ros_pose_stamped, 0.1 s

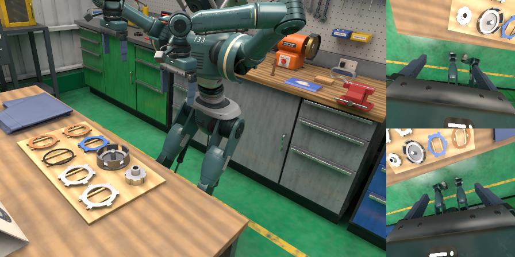R 406 -92 338, 0 0 -100, 0 -100 0, 110. L 401 254 296, 0 0 -100, 0 -100 0, 110. Base. Camera 957 874 644, -63 -61 -49, -72 69 7
right_pose: {position: {x: 0.4063, y: -0.0920, z: 0.3383}, orientation: {x: -1.000, y: 0.000, z: 0.000, w: 0.001}}
right_gripper: {position: 0.1100}
left_pose: {position: {x: 0.4011, y: 0.2539, z: 0.2956}, orientation: {x: -1.000, y: 0.000, z: 0.000, w: 0.001}}
left_gripper: {position: 0.1100}
base: {forward: 0.0000, left: 0.0000, turn_left: 0.000}

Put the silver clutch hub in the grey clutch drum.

right_pose: {position: {x: 0.4065, y: -0.0911, z: 0.3382}, orientation: {x: -1.000, y: 0.000, z: 0.000, w: 0.000}}
left_pose: {position: {x: 0.4013, y: 0.2547, z: 0.2953}, orientation: {x: -1.000, y: 0.000, z: 0.000, w: 0.000}}
base: {forward: 0.0051, left: 0.0042, turn_left: 0.066}
